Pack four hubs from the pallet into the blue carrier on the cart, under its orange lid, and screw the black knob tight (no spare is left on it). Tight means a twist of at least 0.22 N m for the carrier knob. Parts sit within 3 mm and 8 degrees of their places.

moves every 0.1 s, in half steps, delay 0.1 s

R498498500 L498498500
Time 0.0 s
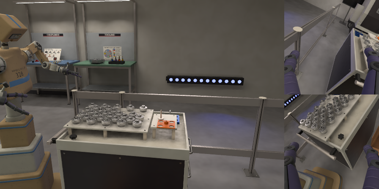C516 R347587508565550557543537418126t500426646i500574647e303499481 L351590733596529499510462408126t500575646i500426647e250528747

B500498500
B501492499
B502485497
B502477495
B502470494
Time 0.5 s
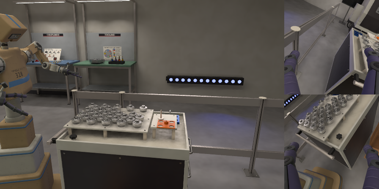C516 R348587502566550556542537417126t500426646i500574647e303499475 L353591727596529498509462408126t500575646i500426647e253528741

B503463493
B504456492
B505450491
B505446490
B505440489
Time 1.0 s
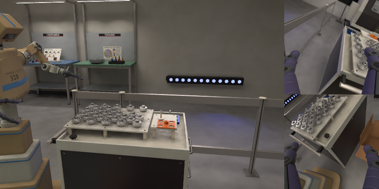C516 R351587475568550554540537416126t500426646i500574647e306499450 L364591699595529494506462408126t500575646i500426647e264528717

B506437489
B506434488
B506431487
B506430487
B506431488
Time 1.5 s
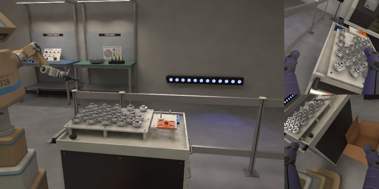C516 R354587435570550551536537414126t500426646i500574647e307499412 L377591659595529490502462408126t500575646i500426647e278528681

B506430488
B506431487
B506434487
B505438489
B505439489
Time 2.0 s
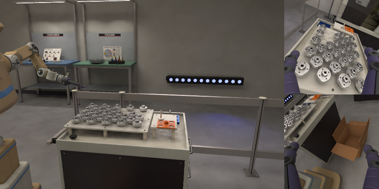C516 R355587395572550548532537413126t500426646i500574647e308499375 L389591617595529486498462408126t500575646i500426647e291528645

B505446490
B504451491
B504456492
B504462493
B503469494
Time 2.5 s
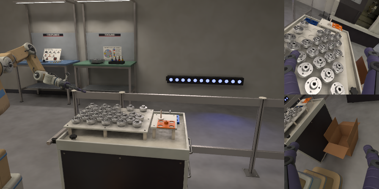C516 R355587366574550545529537412126t500426646i500574647e307499348 L396590588594529483495462408126t500575646i500426647e299528619

B502477496
B501484497
B501492498
hold
hold
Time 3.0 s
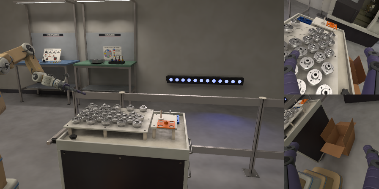C516 R355587359574550545528537412126t500426646i500574647e306499341 L398590579594529482494462408126t500575646i500426647e301528611

hold
hold
hold
hold
R498500500502502500500
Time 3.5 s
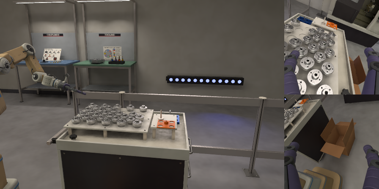C516 R355587359574550545528537412126t500426646i500574647e306499341 L398590580594529482494462408126t500575646i500426647e301528611

R500504500506504500500e486510491
R500508500512508500500e477516487
R502512500516510501500e473524483
R506518504520512501500e469532479
R512522508526512501500e465542475
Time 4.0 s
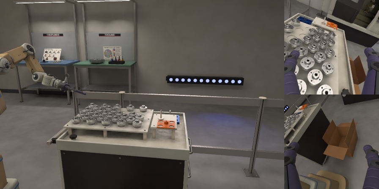C516 R356590359578545545521548415126t500426646i500574647e300505337 L398591580594529482494462408126t500575646i500426647e301528611

R515526515530512501500e463552472
R521528525534510503500e467560473
R531530535538508504500e473570473
R540528548540506506500e485580475
R550526562542500506500e495586478
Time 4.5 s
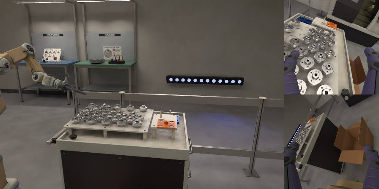C516 R364599368580530551513575435126t500426646i500574647e292524329 L398590580594529482494462408126t500575646i500426647e301528611

R557520574542494508500e511590482
R564512589542490510500e525590487
R570500603540484510500e542584496
R574492611532480511500
R575490617521476515500
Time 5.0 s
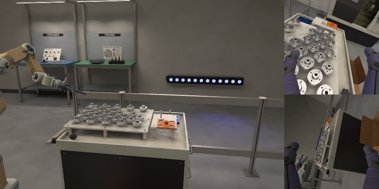C516 R383601394571514569511595469126t500426646i500574647e302547327 L398591580594529482494462408126t500575646i500426647e301528611

R573488617509476516500e587546516
R569486613495478518500e597522522
R568488605479480517500e603500528
R561498585461486516500e597484532
R554506552448494510500e587466534
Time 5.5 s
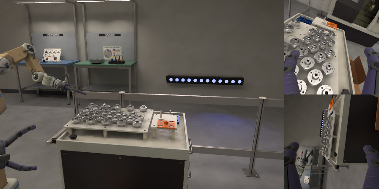C516 R402600424553532579502592462126t500425646i500574647e328553333 L398591580594529482494462408126t500575646i500426647e301528611

R549502520440500504500e577456535
R548494496438504497500
R543488478438506491500
R535484465438506489500
R528482455438506489500
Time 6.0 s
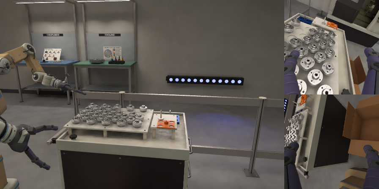C516 R416600422557566549503557418126t500425646i500574647e345540343 L398591580594529482494462408126t500575646i500426647e301528611

R522478449440506488500e540436544
R518474447444506488500e532440541
R516470449452504488500e525450537
R514468453458504488500e519456533
R512470458466504489500e515462531
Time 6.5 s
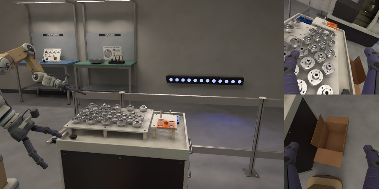C516 R422592407567573512504513401126t500425646i500574647e352525352 L398591580594529482494462408126t500575646i500426647e301528611

R507476470476504491500e511476522
R503484480484504495500
R498492492
R498498496498500500500
R498498498
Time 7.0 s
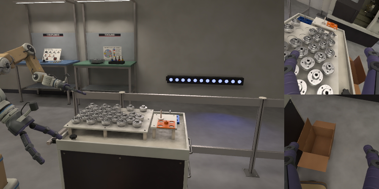C516 R424589403571571501502500400126t500425646i500574647e353522355 L398591580594529482494462408126t500575646i500426647e301528611

hold
hold
hold
R496498498
R494496498
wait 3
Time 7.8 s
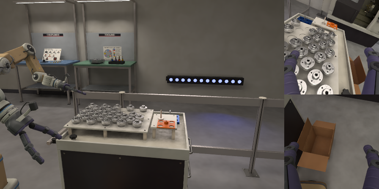C516 R423589402571571501502500400126t500425646i500574647e353521354 L398591580594529482494462408126t500575646i500426647e301528611

hold
L498498498498500500500
L496500496494498502500
L496502492488496504500
L496506490480496507500
L496508488476494509500e494516502
L497512484470492511500e490522504
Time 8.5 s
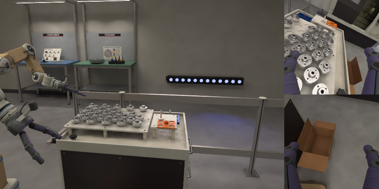C516 R423589402571571501502500400126t500425646i500574647e353521355 L398592579593531481498451413126t500575646i500426647e301530612

L497514480463492513500
L497516476457490514500
L497518470453488516500e500526504
L497520464447488520500e498530504
L498518458445488522500e500534502
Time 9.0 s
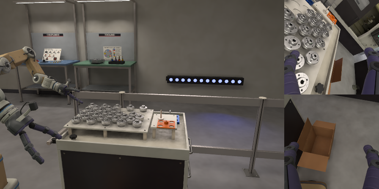C516 R423589402571571501502500400126t500425646i500574647e353521355 L398598572591535477514422440126t500575646i500426647e300536612

L496518452443488524500
L496518444437486527500
L496520440435486531500
L497518434435486533500
L497514430437486535500
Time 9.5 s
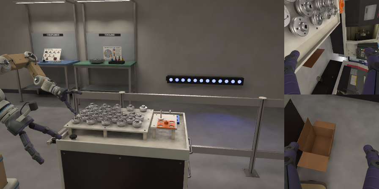C516 R423589402571571501502500400126t500425646i500574647e353521355 L397604557585541466542409495126t500575646i500426647e303545613

L495510426436486539500
L491510424438486544500e532530495
L489508421438486546500e538524494
L487504421442486548500e544520490
L483504423448484552500e546516490
